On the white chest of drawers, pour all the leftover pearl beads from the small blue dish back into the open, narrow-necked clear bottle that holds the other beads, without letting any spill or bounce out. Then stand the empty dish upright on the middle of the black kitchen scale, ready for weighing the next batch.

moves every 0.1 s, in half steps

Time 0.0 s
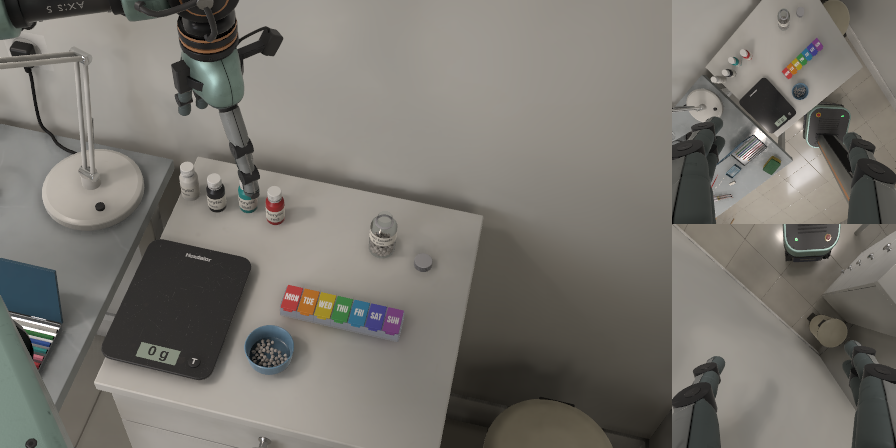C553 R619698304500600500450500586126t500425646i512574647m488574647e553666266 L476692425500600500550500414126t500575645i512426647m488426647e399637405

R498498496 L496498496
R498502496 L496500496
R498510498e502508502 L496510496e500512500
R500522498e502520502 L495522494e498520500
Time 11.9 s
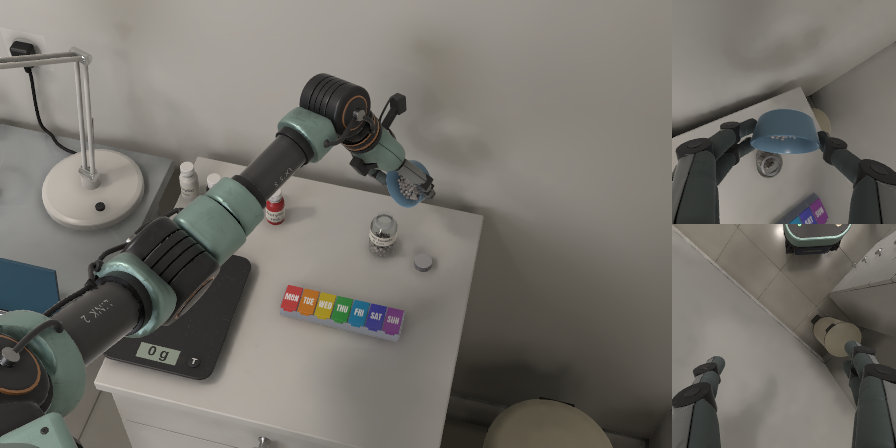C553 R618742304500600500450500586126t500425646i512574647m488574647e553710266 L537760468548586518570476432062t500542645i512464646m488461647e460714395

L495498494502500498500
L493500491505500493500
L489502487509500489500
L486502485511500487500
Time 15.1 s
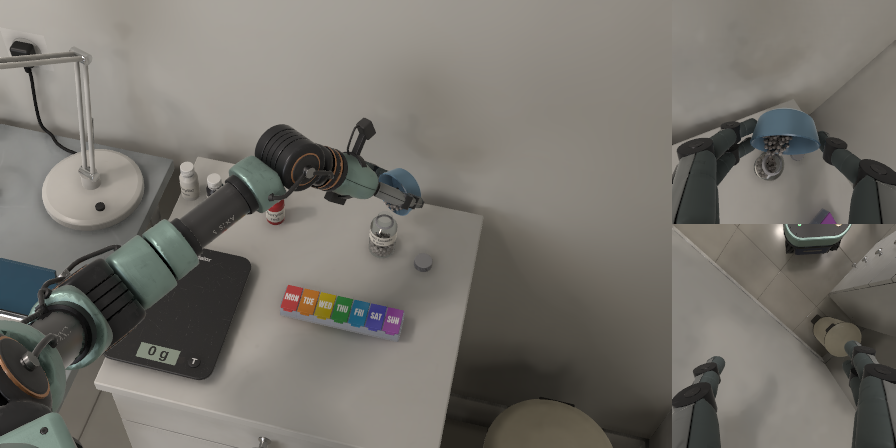C553 R619742304500600500450500586126t500425646i512574647m488574647e553709266 L534761464566568531560477423062t500542645i512464647m488462646e437728390

L508496481532552521500
L507496485526538513500
L501498492513518507500
L498496498498496498500
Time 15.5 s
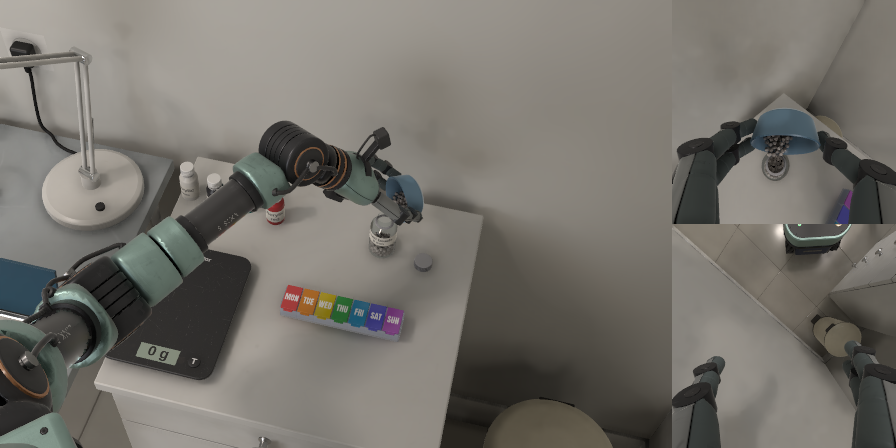C553 R618742304500600500450500586126t500425646i512574647m488574647e553709266 L535761462566570527543494410062t500542645i512464647m488462646e439727390

L494496505485476490500
L489496511474458483500
L485498514467446475500
L483498512467442469500
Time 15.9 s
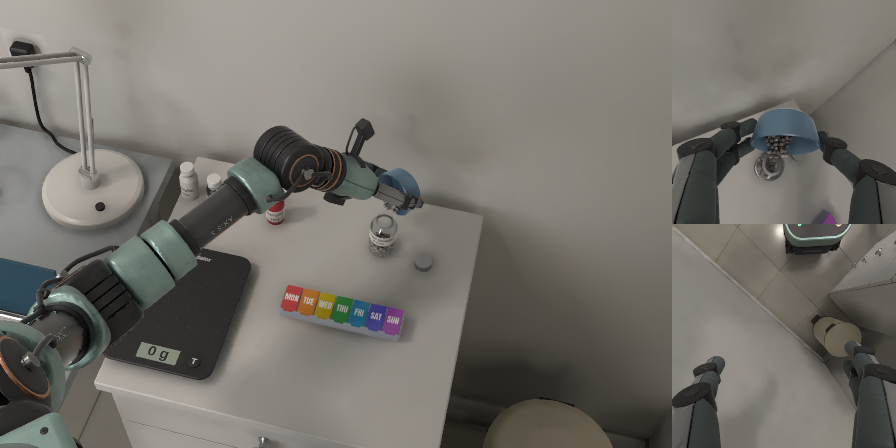C553 R618742304500600500450500586126t500425646i512574647m488574647e553709266 L533761465566566534566470431062t500542645i512464647m488462646e436728390

L483500506473450471500
L486498503481462476500
L494496501491480487500
L500496498502502502500
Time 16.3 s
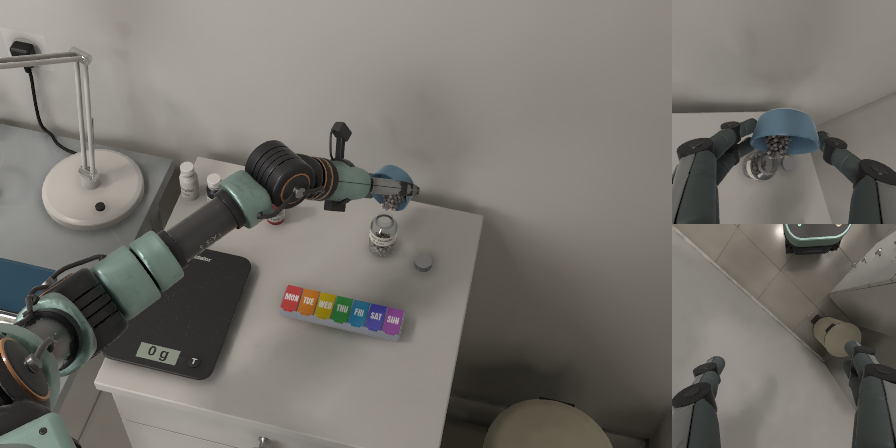C553 R618742304500600500450500586126t500425646i512574647m488574647e553709266 L531762466567562542574453451062t500542645i512464647m488462646e432730388

L507494493514524515500
L513494489525542524500
L514494484531552527500
L512494481535558527500
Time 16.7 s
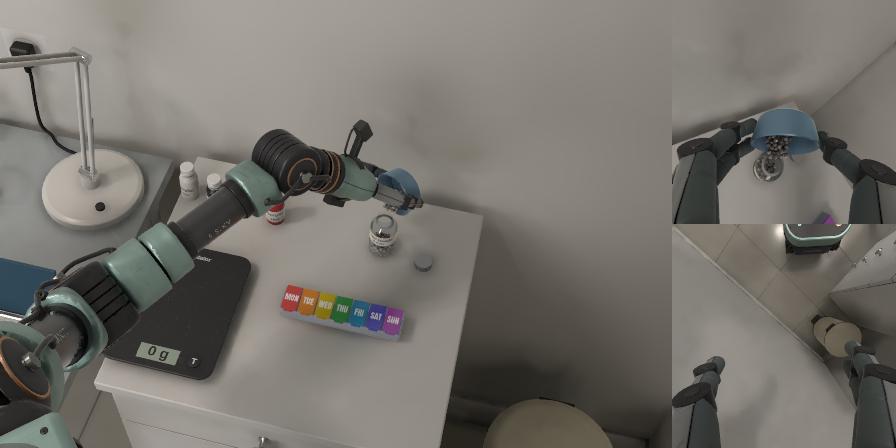C553 R619742304500600500450500586126t500425646i512574647m488574647e553709266 L533761464567566533560477423062t500542645i512464647m488462646e435728390

L508496481535552523500
L505496485528538515500
L501498490515520507500
L498496498498498498500
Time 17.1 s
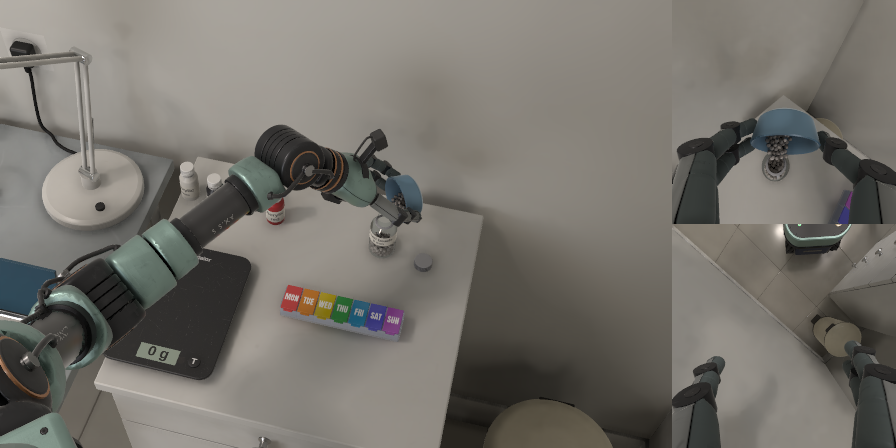C553 R618742304500600500450500586126t500425646i512574647m488574647e553709266 L534761461568568527542495409062t500542645i512464647m488462646e437728390

L495496507483476490500
L491496511472456481500
L487498511467446475500
L483498510467444469500
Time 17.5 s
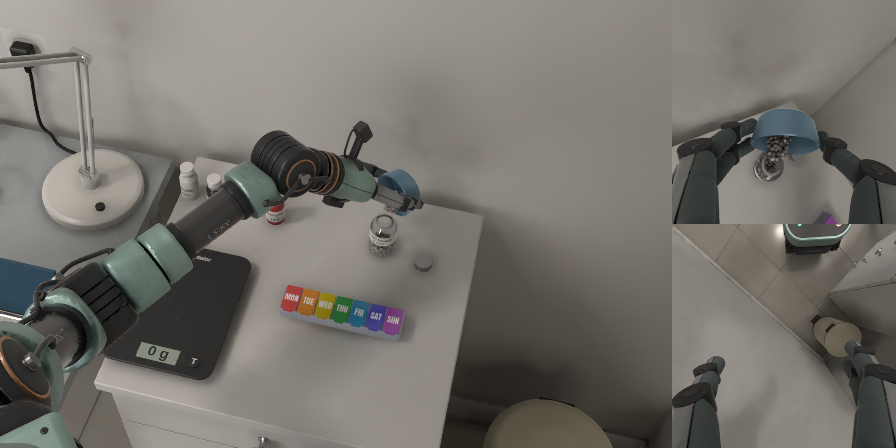C553 R618742304500600500450500586126t500425646i512574647m488574647e553709266 L533761464568564536565470431062t500542645i512464647m488462646e435729389

L483498508473450471500
L486498503481462476500
L494498501491480487500
L500498498502502502500
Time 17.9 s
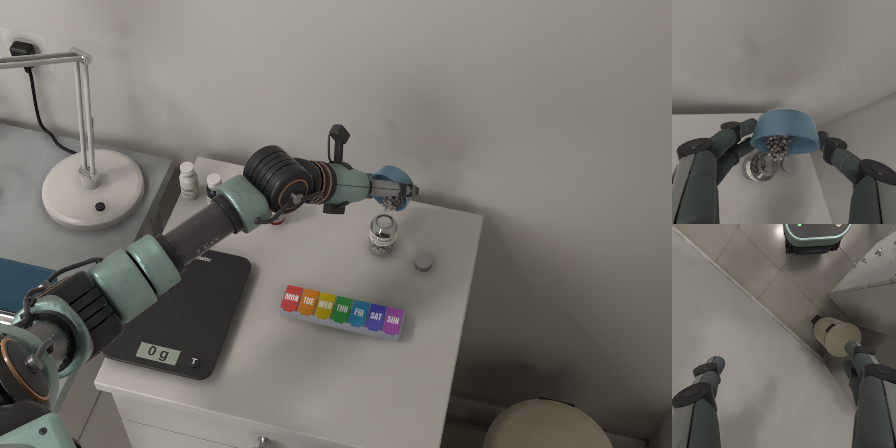C553 R618742304500600500450500586126t500425646i512574647m488574647e553709266 L530762466567560544573453451062t500542645i512464647m488462646e431730388

L507494493514524515500
L511494489525542524500
L512494485531552529500
L512494483537558528500
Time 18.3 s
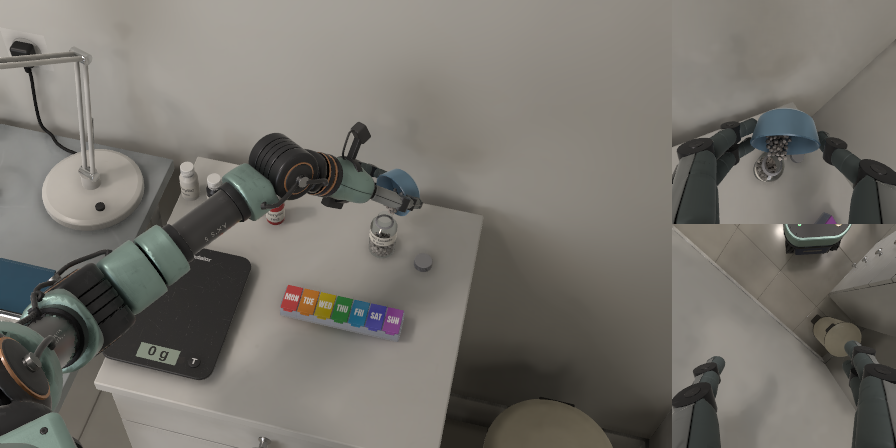C553 R618742304500600500450500586126t500425646i512574647m488574647e553709266 L533761463569565534559477423062t500542645i512464647m488462646e434729389

L510496483535550523500
L505498485526538513500
L501496490513520507500
L498496498498498498500
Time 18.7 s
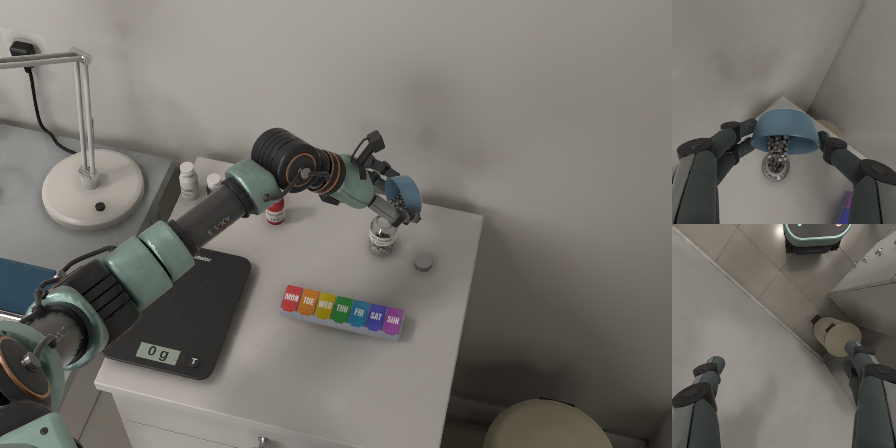C553 R618742304500600500450500586126t500425646i512574647m488574647e553709266 L534761461570566528541494409062t500542645i512464647m488462646e436728390

L494494505485476490500
L489496511472458481500
L487496511465446473500
L483500512467442469500
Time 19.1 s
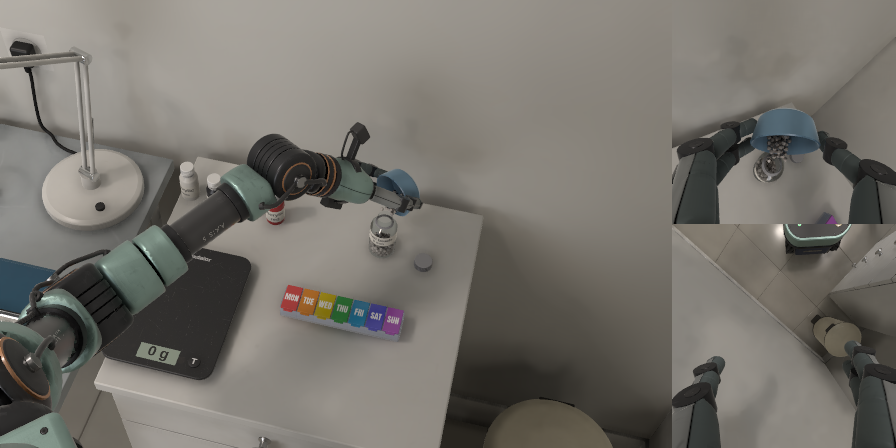C553 R618742304500600500450500586126t500425646i512574647m488574647e553709266 L533761464569563535561473426062t500542645i512464647m488462646e433729389

L485500508473448471500
L486500503479462476500
L494498499491482487500
L500496496502502502500
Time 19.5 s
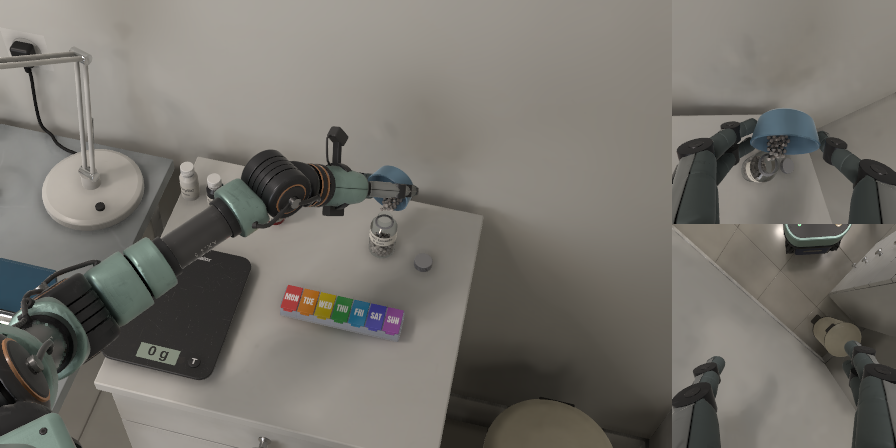C553 R618742304500600500450500586126t500425646i512574647m488574647e553709266 L530762466568558545573453450062t500542645i512464647m488462646e430731387

L507494493514524515500
L511494489525542524500
L511494489527544523500
L505494491516524514500
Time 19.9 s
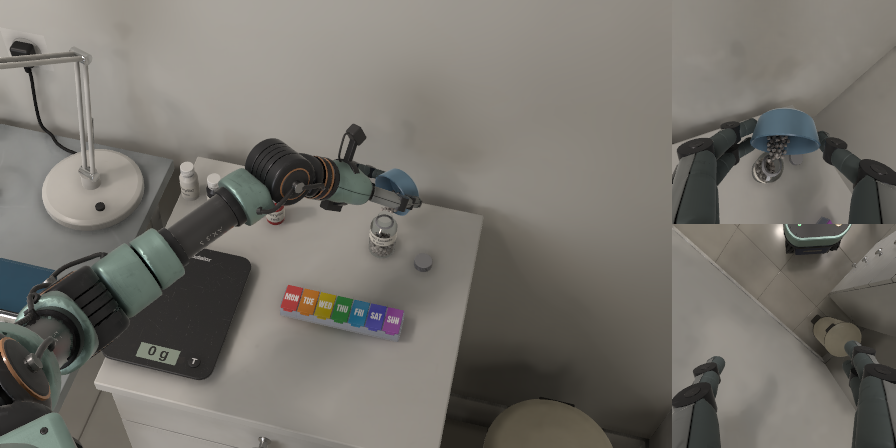C553 R619742304500600500450500586126t500425646i512574647m488574647e553709266 L533761464570562536562473427062t500542645i512464647m488462646e432729389

L502494496
hold
hold
hold
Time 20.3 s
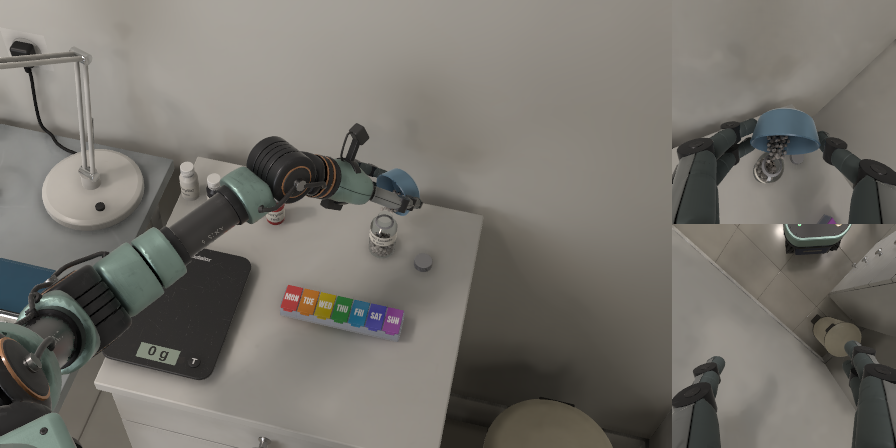C553 R618742304500600500450500586126t500425646i512574647m488574647e553709266 L533761464570562536562474426062t500542645i512464647m488462646e433729389

hold
L503498490515524510500
L509498485530544519500
L507498485530542517500
